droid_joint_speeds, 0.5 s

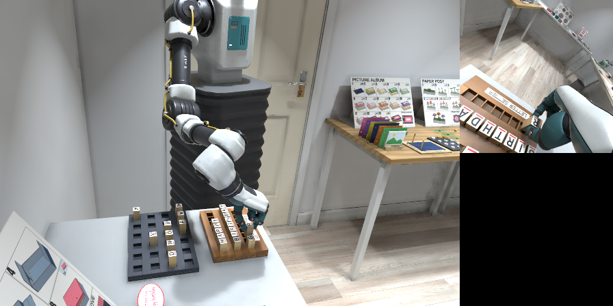R joints 25 15 75 52 -88 -71, 502 -238 54, 1 4 -100, 34 94 4, 5, tips 15 32 124, 16 60 126, 7 45 63, -10 42 56, -22 42 51. Torso joints 460. Base. Camera 1031 -716 578, -73 55 -41, 57 82 7

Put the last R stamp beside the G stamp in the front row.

[0.01, -0.01, -0.07, -0.01, 0.04, -0.05, 1.00, 0.000, 0.000, 0.000, 0.000, 0.000, 0.000, 0.000, 0.000, 0.000, 0.000, 0.000, 0.000, 0.000, 0.000, 0.000, 0.000, 0.000, 0.000, 0.000]
